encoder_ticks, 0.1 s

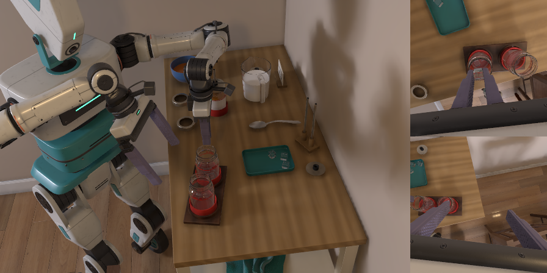R joints 127 26 -96 90 -73 81 -140, 518 -51 372, 38 18 -90, 43 -91 0, 128. L joints 93 49 -78 111 -83 102 -80, 419 208 198, 1 0 -100, 60 -80 0, 21. Torso joints 348. Base. Camera 1151 -548 1163, -52 53 -67, 76 64 -8
3493,2341,953,3073,1220,2965,458,128,3108,2601,1161,3313,1100,3214,1138,21,348,0,0,2048

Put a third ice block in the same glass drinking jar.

3492,2341,953,3073,1220,2964,458,128,3075,2600,1147,3330,1072,3183,1140,0,348,0,0,2048
